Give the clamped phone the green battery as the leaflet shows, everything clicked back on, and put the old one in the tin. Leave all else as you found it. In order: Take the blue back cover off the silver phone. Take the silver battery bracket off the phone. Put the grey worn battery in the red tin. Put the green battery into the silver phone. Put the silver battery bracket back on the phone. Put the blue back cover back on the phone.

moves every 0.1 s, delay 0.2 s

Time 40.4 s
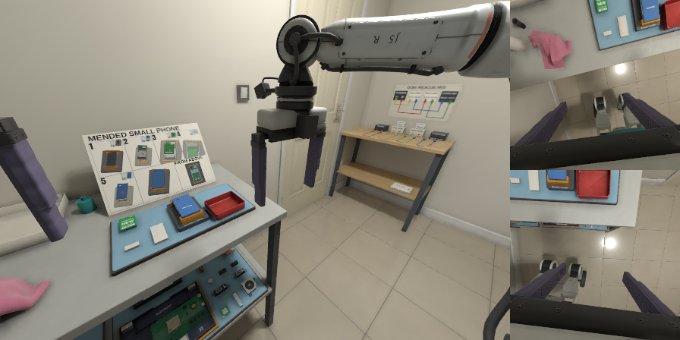C525 R518552332500600500585500553128e586491302 L425541282500600500585500553128e403488212 E468525

hold
B504500495
B513500483
B524499467
R500501502 L500501503 B535498452
R501501501 B544498441
B549498434
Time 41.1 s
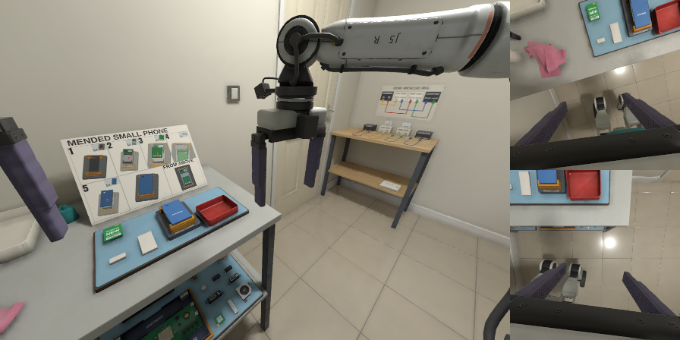C525 R518552332500600500585500553128e586492302 L425541283500600501585500553128e404488208 E468525

B549497433
R501500500 B546497437
B541498445
B532498456
B521499471
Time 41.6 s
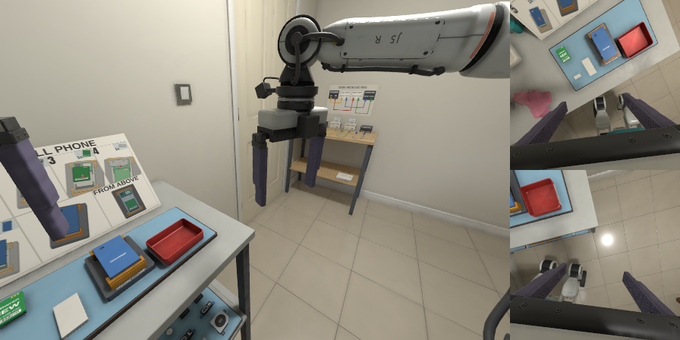C525 R518552332500600500585500553128e586492301 L425541283500600500585500553128e405488208 E468525

R500499499 B509500487
R499499499 L500499497
hold
hold
hold
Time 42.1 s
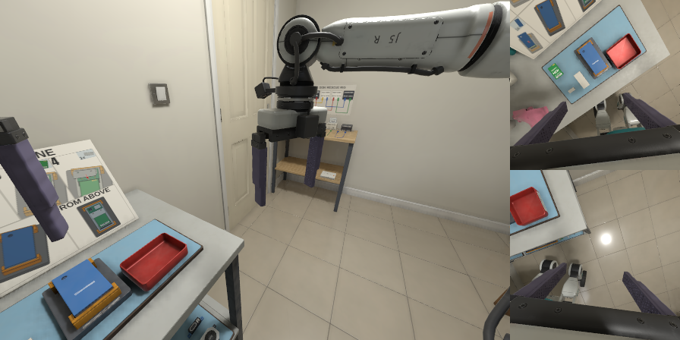C525 R518552332500600500585500553128e586492302 L425541282500600500585500553128e403488212 E468525

hold
hold
E507502
E528508
E561518
E593527
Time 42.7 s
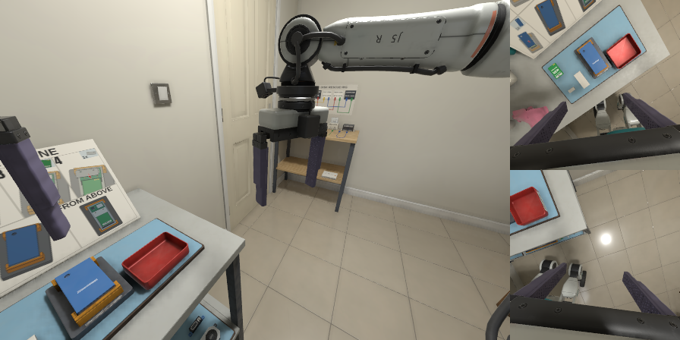C526 R520552332500600500586500551128e587491300 L426541284500600500586500551128e403487213 E469525

E614534
E619535
E606531
E578523
hold
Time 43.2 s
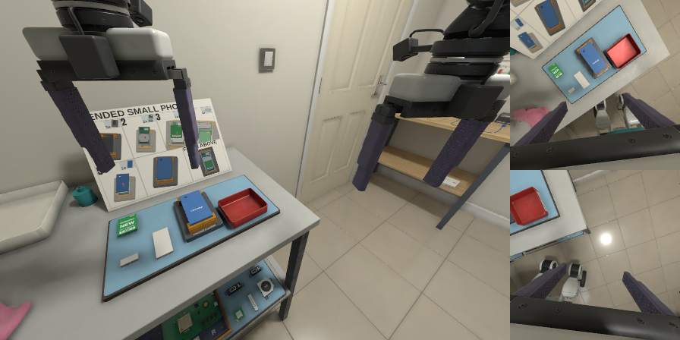C534 R569549310500600500600500501128e612488248 L464538314500600500600500502128e409484265 E499534

hold
hold
hold
hold
hold
hold
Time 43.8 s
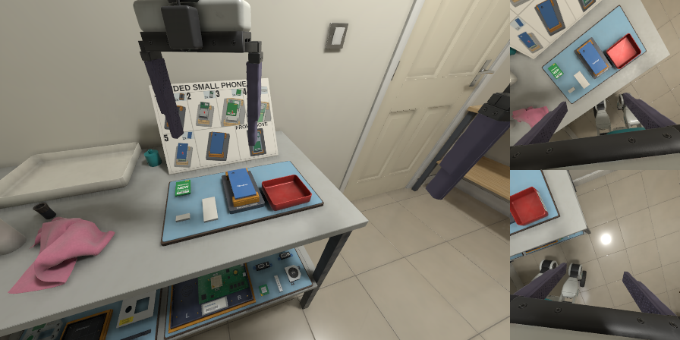C538 R585547294500600500598500481128e614487225 L483536321500600500598500481128e419483283 E511537

L502506508500498500460
L505514517500495500460
L508524526500491500460
L510531532500487500500
L510535534500485500469e518512517
L509538533501485500500e518512516
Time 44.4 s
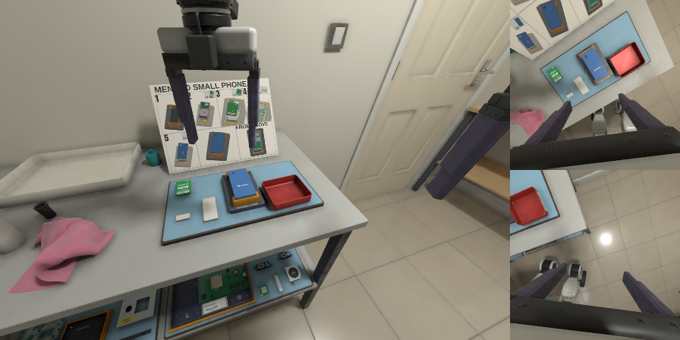C538 R585547294500600500598500481128e614487225 L485544329500600499600500491096e422485287 E511537

L508540530501485500500e516514516
L507543526501485500500e514517516
L506545520501486500500e510517514
L505544515501489499500
L503536509501494499500
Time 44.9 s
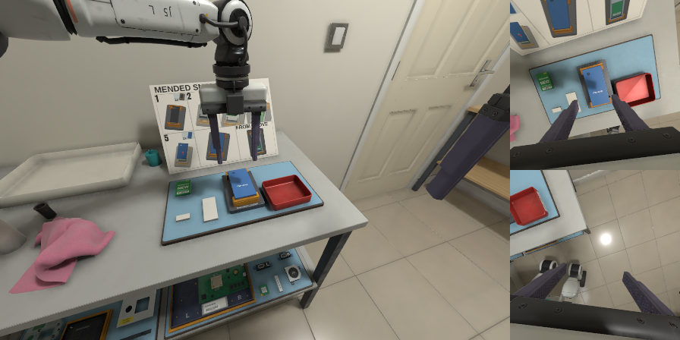C538 R585547294500600500598500481128e614487225 L490566345499600499598501520076e432493297 E511537

L501525504e497516509
L500512501e495511506
L500504500
hold
hold
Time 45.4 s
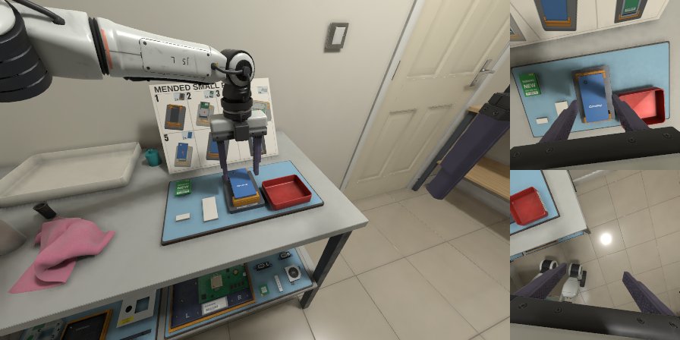C538 R585547294500600500598500481128e614487225 L491580349500600500596500528076e433502302 E511537

L498507499500499500500
L497513499
L498514500
L500511500
L500506500
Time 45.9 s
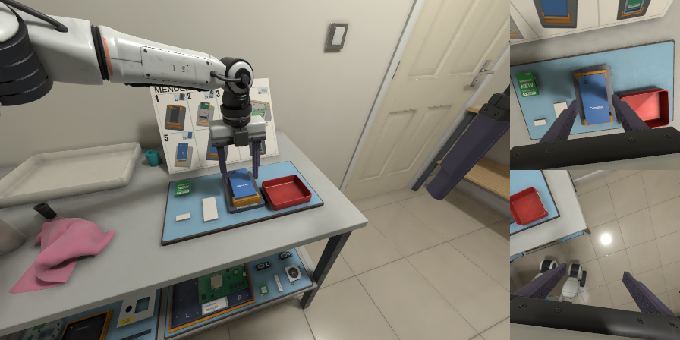C538 R585547294500600500598500481128e614487225 L490584348500600500596500528076e432503303 E511537

L500502500
hold
L500500500500500500473
hold
hold
hold
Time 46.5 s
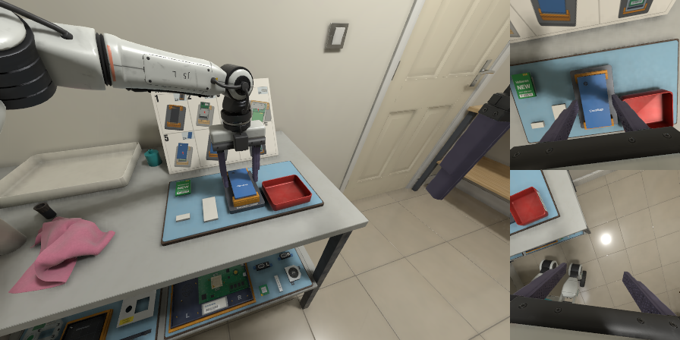C538 R585547294500600500598500481128e614487225 L490586348500600500596500528075e432504304 E511537

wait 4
L500494500
L499487499
L493486493
L483489486
L471493476
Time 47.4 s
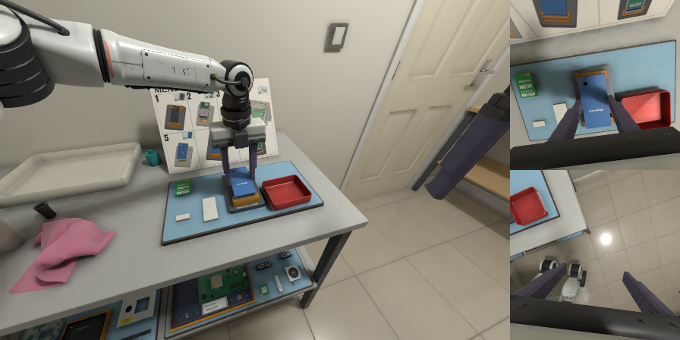C538 R585547294500600500598500481128e614487225 L490584348500600500596500528059e431503303 E511537

L463499468
L463509468e456503485
L469517472e463510489
L480522483
L491522492
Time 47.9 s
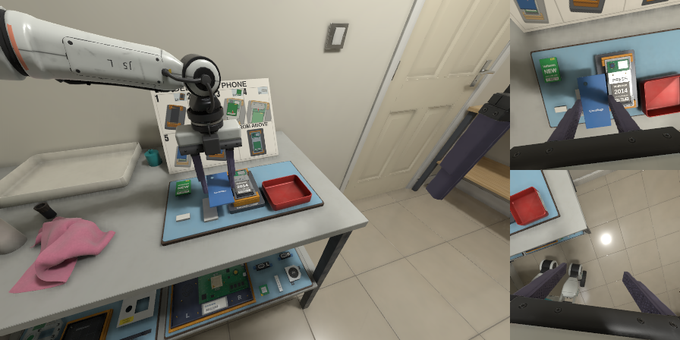C538 R585547294500600500598500481128e614487225 L475582335501600501596499528059e412500296 E511537

L498514497e497510504
L499505499
hold
hold
L501505501
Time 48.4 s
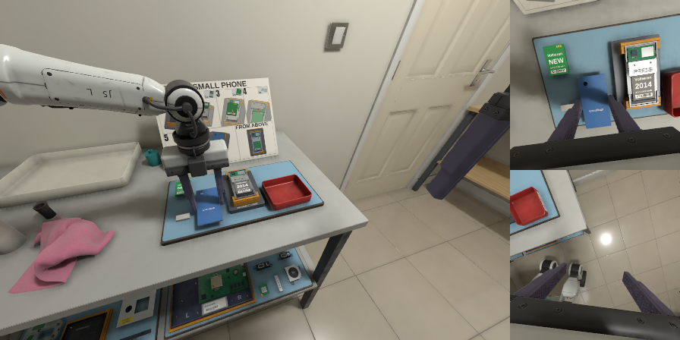C538 R585547294500600500598500481128e614487225 L469590330500600500596500528059e405505295 E511537

L501509502
L500510501
L500507500500500500510
L500504500500500500507
L500502500
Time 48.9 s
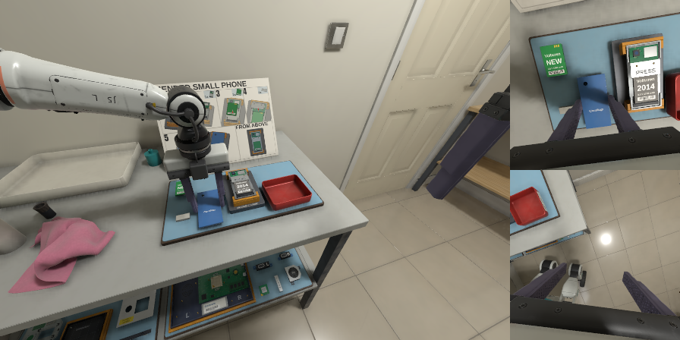C538 R585547294500600500598500481128e614487225 L469593331500600500596500528059e406506296 E511537

hold
hold
hold
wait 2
L500491500
L501482501500500500496
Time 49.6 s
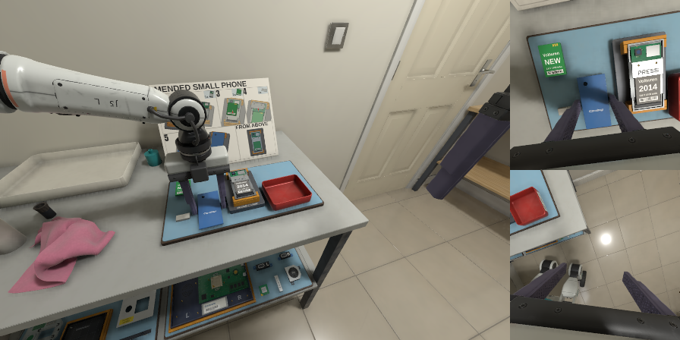C538 R585547294500600500598500481128e614487225 L469594331500600500596500528066e406506296 E511537

L505472506
L511468512e514487500
L521476522
L529488531
L532497535
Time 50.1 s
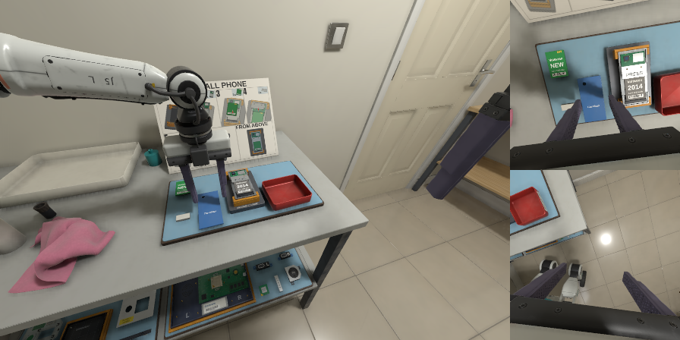C538 R585547294500600500598500481128e614487225 L472584333500600500596500528062e408503295 E511537

L532500534
L525504526
L516506518
L507504509
L502501503
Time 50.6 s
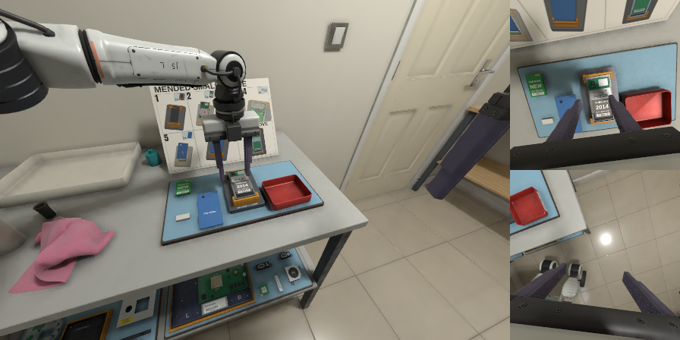C538 R585547294500600500598500481128e614487225 L487581350500600499596501528062e429506304 E511537

hold
hold
L500505501
L500510501e501501501
L500511500
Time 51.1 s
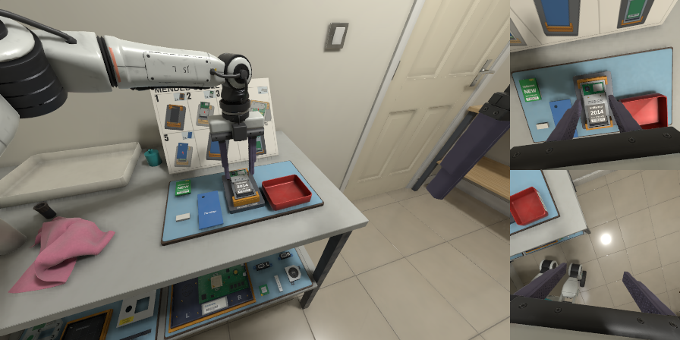C538 R585547294500600500598500481128e614487225 L489582352500600500596500528062e431507305 E511537

L500508500
L500505500
hold
hold
L500500500500499500479
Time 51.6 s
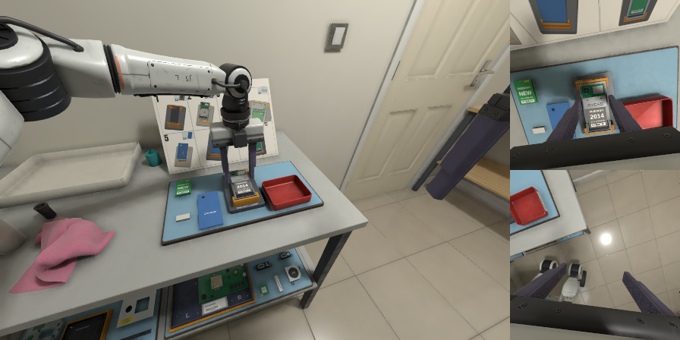C538 R585547294500600500598500481128e614487225 L489587352500600500596500528062e431508306 E511537

hold
L500500500500500500500
hold
hold
hold
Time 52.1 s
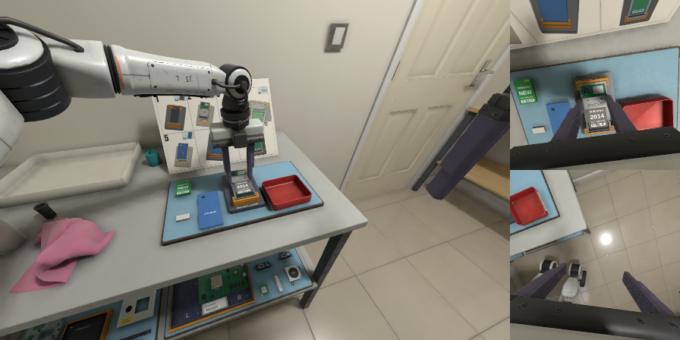C538 R585547294500600500598500481128e614487225 L489587352500600500596500529051e431508306 E511537

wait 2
L500494500
L499488499
L493485495
L486488489
L474493480
L465497471
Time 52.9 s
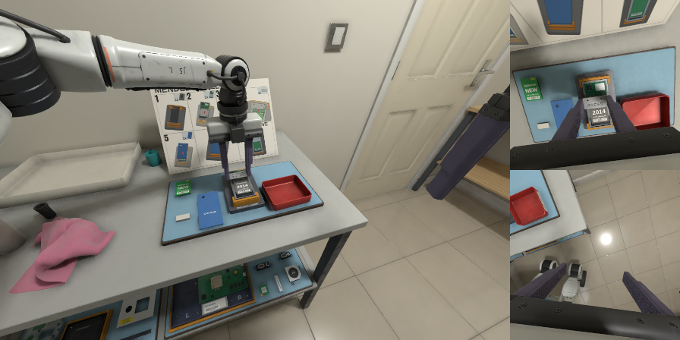C538 R585547294500600500598500481128e614487225 L487582351500600500596500529051e430506305 E511537

L460499468e455492479
L459500467
L459501467
L459502468
L464509470
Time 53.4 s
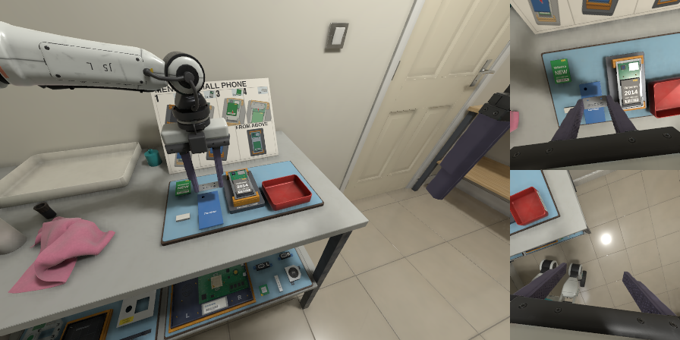C538 R585547294500600500598500481128e614487225 L468580335501600501596499529051e408502295 E511537

L469517475e467521484
L480522485
L491521494
L498513498
hold
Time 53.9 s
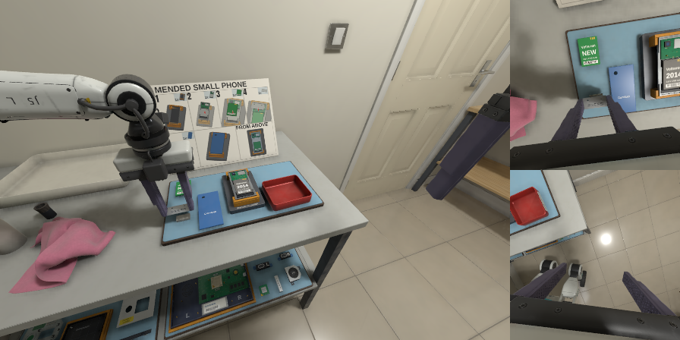C538 R585547294500600500598500481128e614487225 L452588323500600500596500529051e388510285 E511537

hold
hold
L500504501
L500509501
L500510501
L500507500500500500510
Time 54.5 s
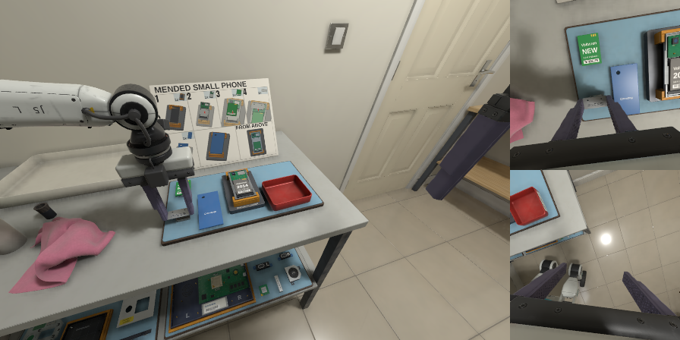C538 R585547294500600500598500481128e614487225 L452591322500600500596500529051e388512285 E511537

L500504500500500500507e498506501
hold
hold
hold
hold
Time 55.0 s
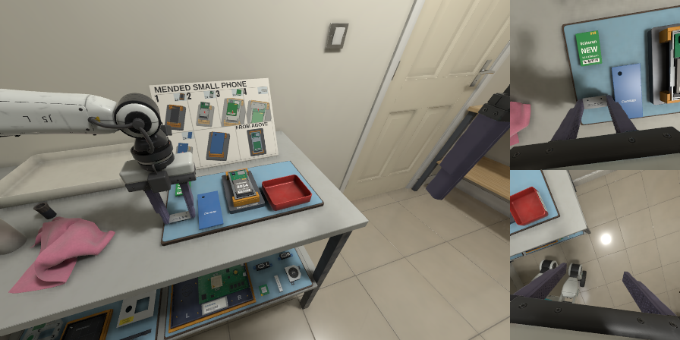C538 R585547294500600500598500481128e614487225 L452594323500600500596500529061e388514286 E511537

hold
hold
L500491500
L501480501500500500496
L509471505
L519469510
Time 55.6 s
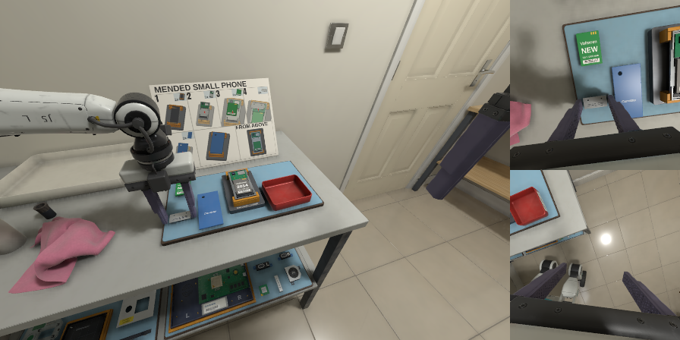C538 R585547294500600500598500481128e614487225 L452593322500600500596500529058e388514286 E511537

L532478518e531481517
L542490523e541484524
L546498525e546491526
L547500526e547496524
L547501526e547500522
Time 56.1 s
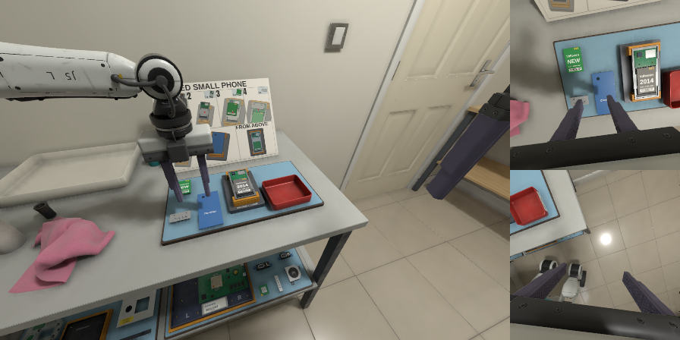C538 R585547294500600500598500481128e614487225 L465580330500600500596500529054e400506293 E511537

L545502525e545503518
L535505520e536505513
L523507513e523506508
L510504507e510503503
hold
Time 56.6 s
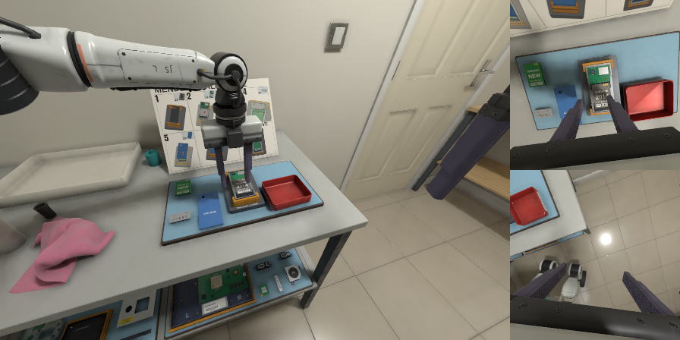C538 R585547294500600500598500481128e614487225 L489581343499600499596501529054e426506304 E511537

L500500501
hold
L500501500
L500505500
L500509501
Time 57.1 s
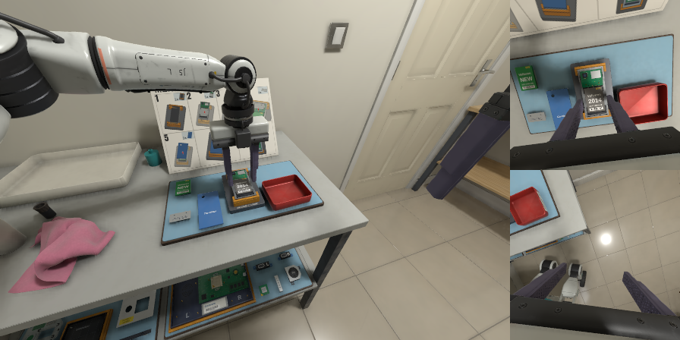C538 R585547294500600500598500481128e614487225 L492582344500600500596500529054e429507305 E511537

L500510501
L500508500
L499505500
hold
L500500500
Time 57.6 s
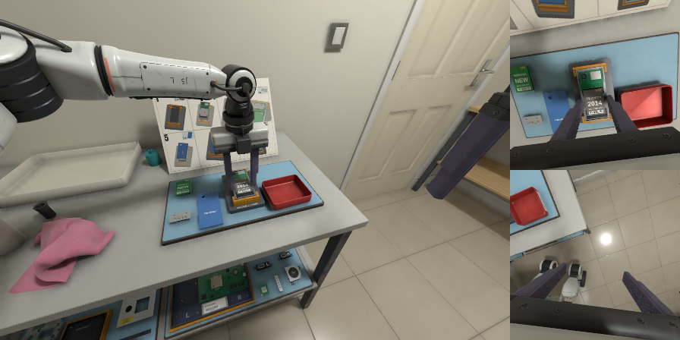C538 R585547294500600500598500481128e614487225 L492586345500600500596500529054e428508305 E511537

L501499500500500499484
hold
L500500500
hold
hold
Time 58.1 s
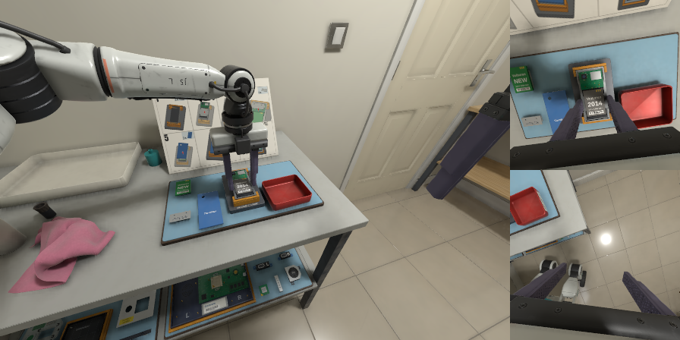C538 R585547294500600500598500481128e614487225 L492586345501600500596499529048e428509305 E511537

hold
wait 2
L501493500
L504487500
L516485500
L529489500
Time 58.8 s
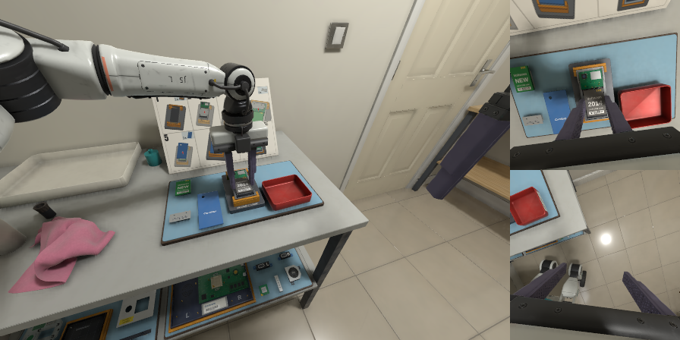C538 R585547294500600500598500481128e614487225 L492584345501600500596499529043e428508305 E511537

L541494499
L548498499e546501501
L549502500
L546505500
L533510500
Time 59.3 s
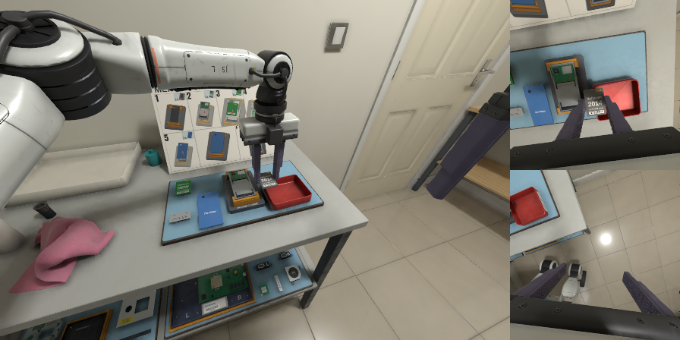C538 R585547294500600500598500481128e614487225 L511580344500600499596500529043e444508306 E511537

L518512500
L507509500
hold
L500500500
hold
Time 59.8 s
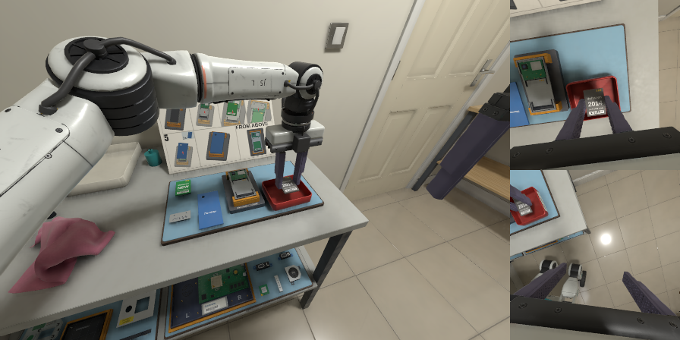C538 R585547294500600500598500481128e614487225 L524585344501600500596499529043e459513306 E511537

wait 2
L498510501
L497519501500500501500
L498522501
L499518500500500500510
L500511500500500500507
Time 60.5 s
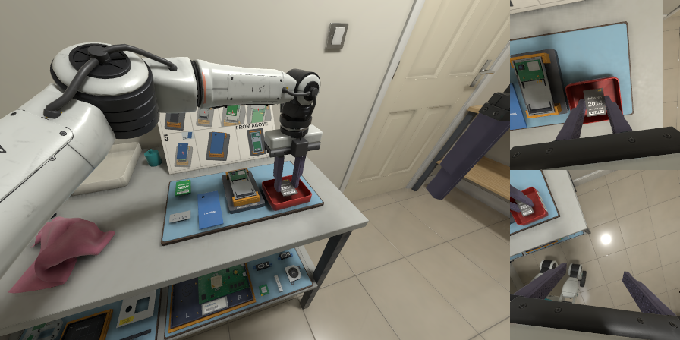C538 R585547294500600500598500481128e614487225 L523589345500600500596500529043e459515307 E511537

hold
hold
hold
hold
hold
